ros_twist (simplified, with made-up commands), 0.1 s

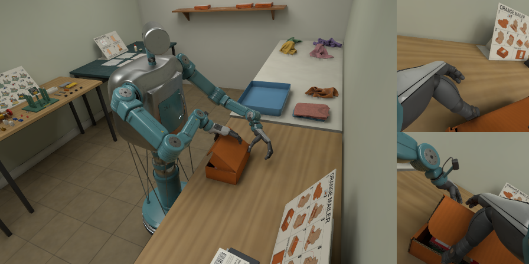R 425 57 882, 20 26 -95, 98 2 21, 96, tips 15 -24 116, 21 118 117, 4 119 118. L 583 87 819, -11 -79 -60, -98 -3 21, 78, tips 16 3 123, 21 -90 125, 4 -90 125. Base. Camera 864 -958 1686, -43 71 -55, 88 46 -9

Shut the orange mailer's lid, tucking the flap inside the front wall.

right_twist: {linear: {x: -0.071, y: -0.004, z: 0.054}, angular: {x: -0.04, y: 0.72, z: 0.03}}
right_gripper: {position: 0.096}
right_thumb: {thumb_x: 0.000, thumb_y: 0.000, thumb_z: 0.000}
right_index: {index_x: 0.000, index_y: 0.000, index_z: 0.000}
right_middle: {middle_x: 0.000, middle_y: 0.000, middle_z: 0.000}
left_twist: {linear: {x: -0.043, y: 0.064, z: 0.118}, angular: {x: 0.00, y: 0.00, z: 0.00}}
left_gripper: {position: 0.076}
left_thumb: {thumb_x: -0.005, thumb_y: -0.023, thumb_z: 0.006}
left_index: {index_x: 0.000, index_y: 0.000, index_z: 0.000}
left_middle: {middle_x: 0.000, middle_y: 0.000, middle_z: 0.000}
cmd_vel: {linear: {x: 0.000, y: 0.000}, angular: {z: 0.00}}
